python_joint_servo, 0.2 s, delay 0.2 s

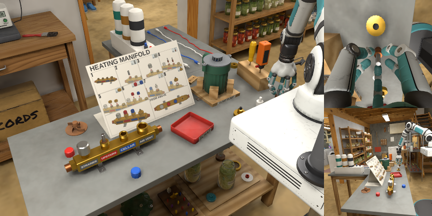R joints 44 51 99 0 30 -162, 445 -373 56, -1 0 -100, -47 88 1, 33, tips 0 -25 146, 24 -8 147, 15 20 147, -14 20 147, -24 -8 147. Torso joints 783. Base. Camera -231 634 783, 70 -41 -59, -53 -85 -4
arm.servo_j([0.769, 0.897, 1.721, -0.001, 0.528, -2.826])
arm.gripper.move(0.033)
arm.move_thumb(0.000, -0.025, 0.146)
arm.move_index(0.024, -0.008, 0.147)
arm.move_middle(0.015, 0.020, 0.147)
arm.move_ring(-0.014, 0.020, 0.147)
arm.move_little(-0.024, -0.008, 0.147)
torso.move(0.783)
base.move(0.000, 0.000, 0.000)

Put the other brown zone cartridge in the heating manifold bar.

arm.servo_j([0.769, 0.896, 1.722, -0.001, 0.528, -2.826])
arm.gripper.move(0.021)
arm.move_thumb(0.000, -0.019, 0.146)
arm.move_index(0.019, -0.007, 0.147)
arm.move_middle(0.011, 0.015, 0.147)
arm.move_ring(-0.011, 0.015, 0.147)
arm.move_little(-0.017, -0.005, 0.147)
